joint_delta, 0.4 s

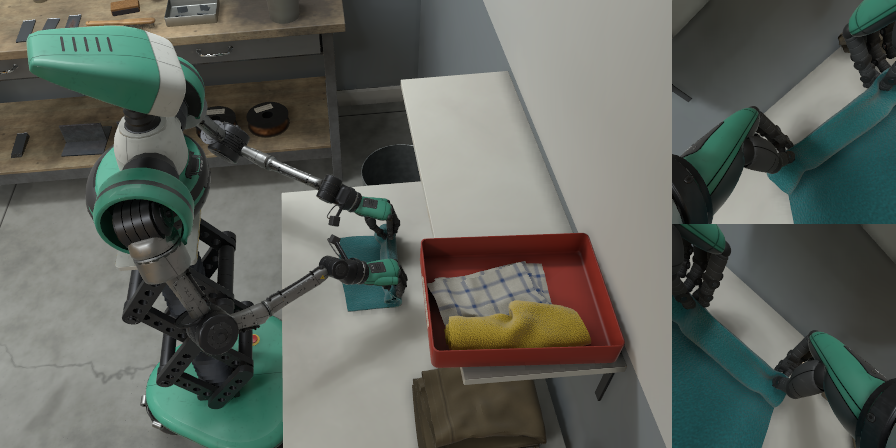R joints 16 23 -37 89 -5 -39 40, 544 -106 839, 31 6 -95, 93 16 32, 4, tips 15 32 126, 21 51 126, 3 51 127, -13 48 122, -28 49 109. L joints 20 20 -41 86 -4 -39 41, 551 67 841, 31 -9 -95, -93 19 -32, 2, tips 15 -35 125, 20 -51 126, 4 -53 126, -13 -47 122, -27 -49 109. Torso joints 367. Base. Camera 387 -1137 2241, 1 67 -74, 100 -8 -6

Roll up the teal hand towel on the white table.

R422495523545356547565496t501521494i500492497m501492496r500500500l500500500 L423503520549356542568498t502481493i499511496m501505498r500500500l500500500 T499 B500500500
